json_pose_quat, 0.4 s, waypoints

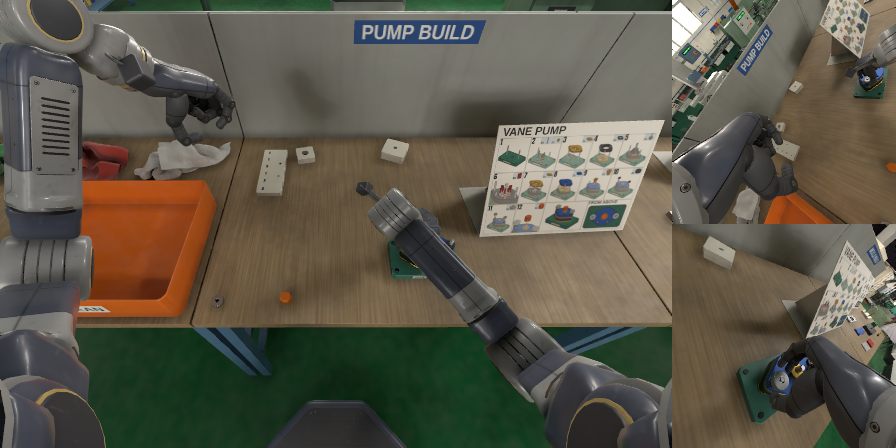R 514 -177 99, 0 0 -100, 63 -78 0, 40, tips 15 19 124, 24 74 125, 6 74 126, -10 40 65, -21 39 58. L 543 218 382, 0 -1 -100, -77 64 -1, 17, tips 17 -24 107, 17 -70 108, 6 -44 75, -10 -40 66, -21 -39 59. Base. Head 0 53. Camera 109 1 706, 60 0 -80, 0 -100 0
{"right": {"position": [0.514, -0.177, 0.099], "rotation": [0.002, 0.943, 0.333, 0.001], "gripper": 0.040, "thumb": [0.015, 0.019, 0.124], "index": [0.024, 0.074, 0.125], "middle": [0.006, 0.074, 0.126], "ring": [-0.010, 0.040, 0.065], "little": [-0.021, 0.039, 0.058]}, "left": {"position": [0.543, 0.218, 0.382], "rotation": [0.001, -0.422, 0.906, -0.003], "gripper": 0.017, "thumb": [0.017, -0.024, 0.107], "index": [0.017, -0.070, 0.108], "middle": [0.006, -0.044, 0.075], "ring": [-0.010, -0.040, 0.066], "little": [-0.021, -0.039, 0.059]}, "base": [0.000, 0.000, 0.000], "head": [-0.001, 0.926]}

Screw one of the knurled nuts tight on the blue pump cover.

{"right": {"position": [0.514, -0.177, 0.098], "rotation": [0.001, 0.787, 0.617, -0.001], "index": [0.024, 0.073, 0.125], "middle": [0.005, 0.075, 0.126], "little": [-0.021, 0.039, 0.059]}, "left": {"position": [0.543, 0.217, 0.382], "rotation": [0.005, -0.418, 0.908, -0.004], "ring": [-0.010, -0.040, 0.065]}, "base": [0.000, 0.000, 0.001], "head": [0.006, 0.924]}
